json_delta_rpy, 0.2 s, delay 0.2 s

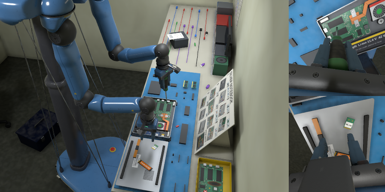R 436 -250 109, 0 0 -100, 100 -1 0, 44. L 473 67 195, 11 0 -99, -58 -81 -7, 30. Base. Camera 624 -1194 1259, -15 73 -67, 98 20 -1

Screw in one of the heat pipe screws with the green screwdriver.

{"left": {"position": {"x": -4.7, "y": -20.8, "z": -5.5}, "rotation": {"roll": 0.1, "pitch": 2.5, "yaw": -2.8}, "grip": 0.21}}
